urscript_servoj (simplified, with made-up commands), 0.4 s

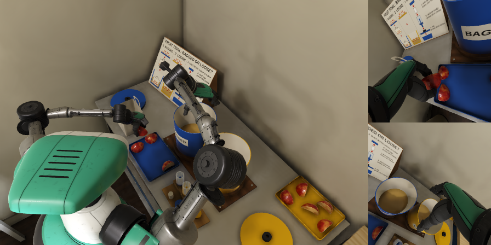R joints 148 17 -116 86 101 -81 81, 542 -41 1175, -1 -1 -100, 93 -36 0, 96, tips 15 -12 123, 21 106 124, 4 106 125, -13 107 122, -28 104 102. L joints 83 69 -82 125 52 -77 74, 474 236 903, -8 -3 -100, -97 -24 9, 31, tips 15 -23 124, 23 -68 126, 6 -69 125, -10 -42 56, -22 -42 51. Torso joints 235. Base. Camera -71 -400 1898, 54 37 -76, 57 -82 0
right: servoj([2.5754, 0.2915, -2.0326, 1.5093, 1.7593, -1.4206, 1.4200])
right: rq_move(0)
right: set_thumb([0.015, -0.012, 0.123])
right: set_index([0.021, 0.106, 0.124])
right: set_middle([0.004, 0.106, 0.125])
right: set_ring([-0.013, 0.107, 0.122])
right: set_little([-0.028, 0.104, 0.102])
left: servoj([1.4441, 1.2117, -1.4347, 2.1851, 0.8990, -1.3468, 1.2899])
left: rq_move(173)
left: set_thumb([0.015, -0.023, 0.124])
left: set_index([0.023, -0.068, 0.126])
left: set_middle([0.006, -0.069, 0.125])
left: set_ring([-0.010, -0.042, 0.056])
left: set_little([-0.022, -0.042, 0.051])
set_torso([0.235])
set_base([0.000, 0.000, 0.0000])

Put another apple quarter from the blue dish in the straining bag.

right: servoj([2.5763, 0.2916, -2.0319, 1.5085, 1.7599, -1.4215, 1.4190])
left: servoj([1.5396, 1.1320, -1.3257, 1.8411, 1.0442, -1.6229, 1.4251])
left: rq_move(213)
left: set_thumb([0.016, -0.040, 0.120])
left: set_index([0.022, -0.060, 0.124])
left: set_middle([0.006, -0.062, 0.123])
left: set_ring([-0.011, -0.043, 0.056])
left: set_little([-0.022, -0.042, 0.050])
set_base([0.000, 0.000, 0.0004])
